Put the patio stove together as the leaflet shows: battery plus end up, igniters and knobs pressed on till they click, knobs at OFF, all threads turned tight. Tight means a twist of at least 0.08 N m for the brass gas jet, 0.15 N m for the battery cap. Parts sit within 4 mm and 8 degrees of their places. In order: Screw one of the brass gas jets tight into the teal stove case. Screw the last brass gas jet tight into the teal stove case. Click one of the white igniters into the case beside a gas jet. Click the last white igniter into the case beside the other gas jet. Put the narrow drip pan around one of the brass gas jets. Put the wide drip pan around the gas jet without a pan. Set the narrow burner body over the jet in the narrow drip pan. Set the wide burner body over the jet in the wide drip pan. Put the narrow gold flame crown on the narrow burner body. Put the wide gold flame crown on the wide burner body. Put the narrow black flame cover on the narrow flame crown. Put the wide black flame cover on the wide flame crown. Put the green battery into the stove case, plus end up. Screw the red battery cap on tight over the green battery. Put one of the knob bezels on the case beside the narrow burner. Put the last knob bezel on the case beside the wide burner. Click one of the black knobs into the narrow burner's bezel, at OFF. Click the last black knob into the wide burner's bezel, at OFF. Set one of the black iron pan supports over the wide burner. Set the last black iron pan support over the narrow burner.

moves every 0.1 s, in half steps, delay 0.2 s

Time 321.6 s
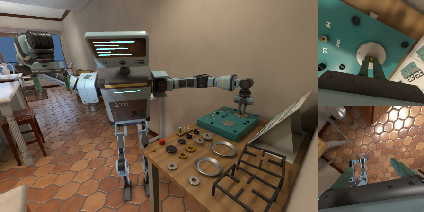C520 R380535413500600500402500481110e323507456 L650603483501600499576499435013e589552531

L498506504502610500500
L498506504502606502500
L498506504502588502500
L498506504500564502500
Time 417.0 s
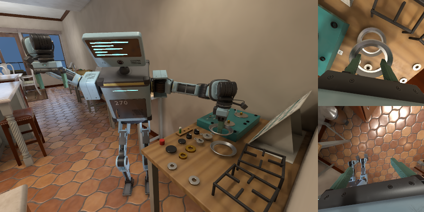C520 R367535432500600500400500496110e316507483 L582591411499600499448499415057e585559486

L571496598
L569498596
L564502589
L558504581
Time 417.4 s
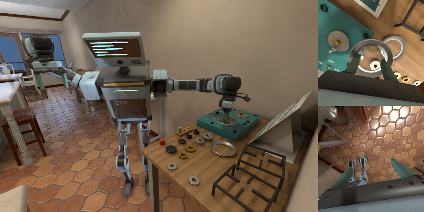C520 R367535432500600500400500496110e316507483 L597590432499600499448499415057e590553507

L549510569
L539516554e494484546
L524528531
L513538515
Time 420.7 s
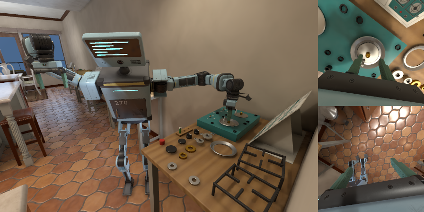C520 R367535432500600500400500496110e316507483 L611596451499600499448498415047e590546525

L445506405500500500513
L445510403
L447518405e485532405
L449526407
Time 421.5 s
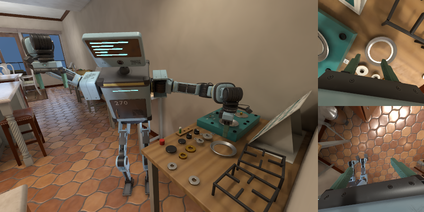C520 R367535432500600500400500496110e316507483 L590600415498600499448499415060e586561489

L493540488
L498530496
L500518498
L500508500
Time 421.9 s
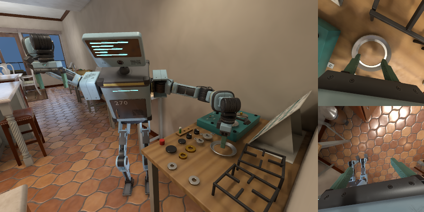C520 R367535432500600500400500496110e316507483 L585611406499600499448499415060e583565483

L500502500
L500500500
hold
hold
L500512500
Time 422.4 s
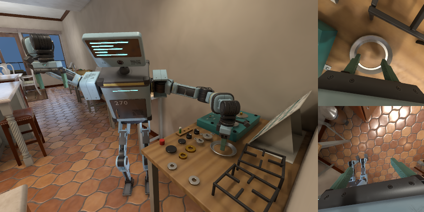C520 R367535432500600500400500496110e316507483 L585613406499600499448499415060e583566483

L500524500
L500526500
L500518500
L500510500
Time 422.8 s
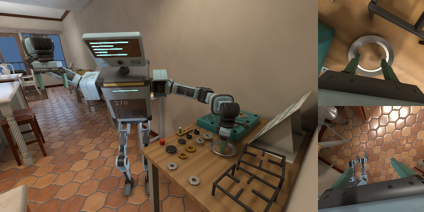C520 R367535432500600500400500496110e316507483 L585617406499600499448499415060e583567483

L500504500500500500514
L500500500
hold
hold
hold
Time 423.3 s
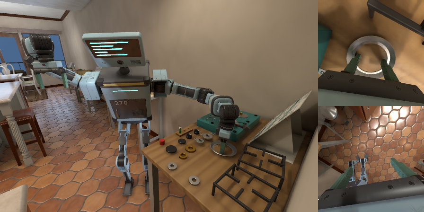C520 R367535432500600500400500496110e316507483 L585619406499600499448499415060e583568483

hold
hold
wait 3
L502480502500498500500
L504456504
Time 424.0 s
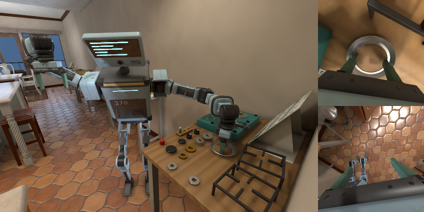C520 R367535432500600500400500496110e316507483 L585618406499600499448499415071e583567483

L513436517500498500500
L526428533
L543428552500496500500
L557436569500494500500
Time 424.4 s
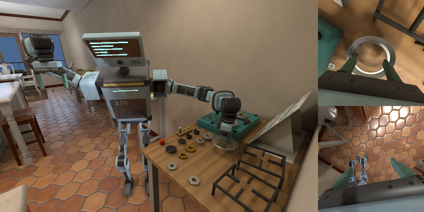C520 R367535432500600500400500496110e316507483 L587608408499600499449499414071e584565484

L566448581500494500500
L572460590500494500500
L573470592502494500500
L575476592502494500500
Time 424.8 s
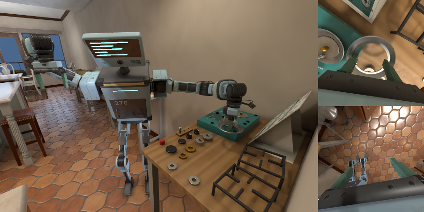C520 R367535432500600500400500496110e316507483 L598596421499600499452498412071e588558497

L575482592500494500500
L575488594500494500500
L575492596500494500500
L577494594500494500500e495476554
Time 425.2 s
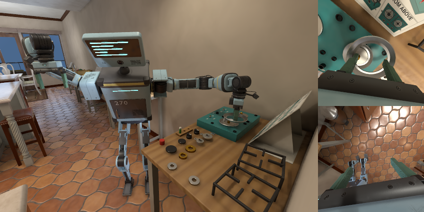C520 R367535432500600500400500496110e316507483 L615591441499600499456499410071e590551513

L577496594500494500500e494484546
L575498594500494500500e494488538
L570502588500494500500
L564504579
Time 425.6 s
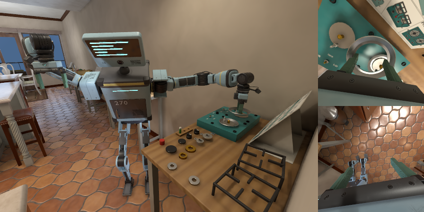C520 R367535432500600500400500496110e316507483 L634590464499600498461498408071e590546526

L555510569502498498500
L543516554502498498500
L526528533
L513538517
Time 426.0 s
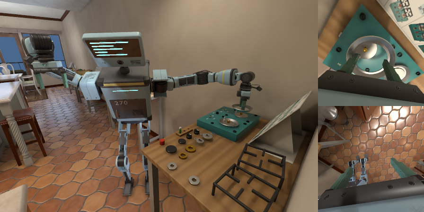C520 R367535432500600500400500496110e316507483 L648592480499600499463498407071e589544530

L506536506
L502526502
L498514500
L498506498
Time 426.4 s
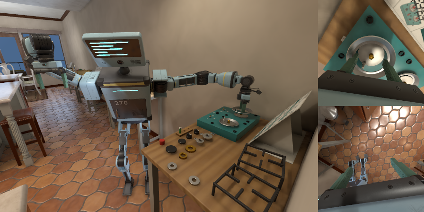C520 R367535432500600500400500496110e316507483 L651598484499600499463499407071e589544530

hold
hold
hold
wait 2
L500510500
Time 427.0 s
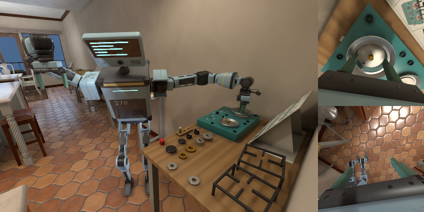C520 R367535432500600500400500496110e316507483 L650600484499600499463499407071e589545531

L500522502
L502522500
L500516500
L500508500
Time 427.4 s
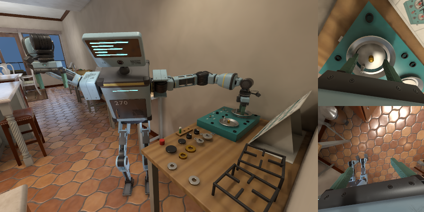C520 R367535432500600500400500496110e316507483 L650604484499600499463499407071e589545531

hold
L500500500
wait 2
L500500500500500500490
hold
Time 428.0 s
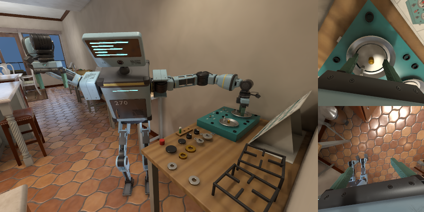C520 R367535432500600500400500496110e316507483 L651605484499600499464499407071e589545530

hold
hold
L500496500
L500478500
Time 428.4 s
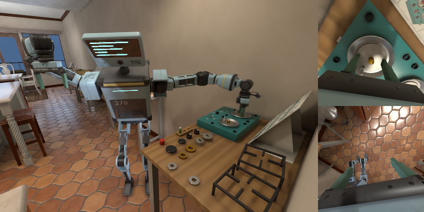C520 R367535432500600500400500496110e316507483 L651605484499600499464499407061e589545530

L498458498
L489452485
L476456467500504500500
L455468444500508500500
